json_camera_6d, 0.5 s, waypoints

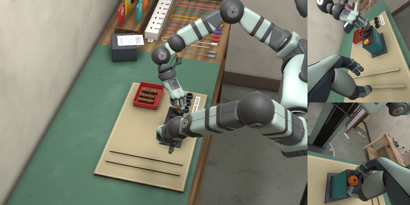R 84 14 1902, -4 75 66, 56 56 -61, 27, tips 13 19 104, 20 59 105, 5 59 105, -8 34 55. L 46 144 1705, -3 75 66, 36 63 -69, 34, tips 13 -16 104, 20 -63 105, 5 -63 105, -8 -34 55. Base. Camera 2236, 2 -75 -66
{"right": {"position": [0.084, 0.014, 1.902], "rotation": [0.825, -0.349, 0.444, 0.564, 0.561, -0.606], "gripper": 0.027, "thumb": [0.013, 0.019, 0.104], "index": [0.020, 0.059, 0.105], "middle": [0.005, 0.059, 0.105], "ring": [-0.008, 0.034, 0.055]}, "left": {"position": [0.046, 0.144, 1.705], "rotation": [0.933, -0.221, 0.284, 0.359, 0.627, -0.691], "gripper": 0.034, "thumb": [0.013, -0.016, 0.104], "index": [0.020, -0.063, 0.105], "middle": [0.005, -0.063, 0.105], "ring": [-0.008, -0.034, 0.055]}, "base": [0.000, 0.000, 0.000]}

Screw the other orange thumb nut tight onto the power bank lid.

{"right": {"position": [0.087, 0.015, 1.901], "rotation": [-0.069, -0.659, 0.749, 0.997, -0.019, 0.075], "gripper": 0.027, "thumb": [0.014, 0.020, 0.104], "index": [0.020, 0.059, 0.105], "middle": [0.005, 0.059, 0.105], "ring": [-0.008, 0.034, 0.055]}, "left": {"position": [0.046, 0.145, 1.705], "rotation": [0.933, -0.222, 0.284, 0.359, 0.628, -0.691], "gripper": 0.034, "thumb": [0.012, -0.016, 0.104], "index": [0.020, -0.062, 0.105], "middle": [0.005, -0.063, 0.105], "ring": [-0.008, -0.034, 0.054]}, "base": [0.000, 0.000, 0.000]}
